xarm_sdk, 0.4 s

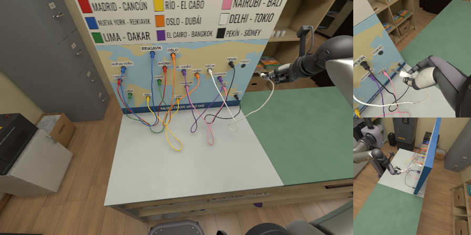R 550 -395 318, 55 55 -63, 29 -83 -47, 3, tips 14 28 104, 13 50 105, 5 38 53, -9 36 47. Base. Head -6 49. Camera 128 -11 609, 66 -6 -75, -10 -99 0
arm.set_servo_cartesian([549.6, -394.7, 318.1, -143.1, -38.3, -5.5])
arm.set_gripper_position(33)
arm.move_thumb(14.2, 28.3, 103.9)
arm.move_index(13.4, 50.3, 104.6)
arm.move_middle(5.3, 37.8, 52.9)
arm.move_ring(-8.6, 36.2, 47.0)
base.move(0.0, 0.0, 0.0)
head.move(-5.7, 48.7)

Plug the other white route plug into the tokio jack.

arm.set_servo_cartesian([627.8, -392.6, 280.4, -158.7, -42.1, -15.1])
arm.set_gripper_position(0)
arm.move_thumb(15.7, 41.5, 99.5)
arm.move_index(15.4, 37.4, 100.4)
arm.move_middle(5.3, 37.6, 53.2)
arm.move_ring(-8.6, 36.1, 47.4)
base.move(0.0, 0.1, 0.0)
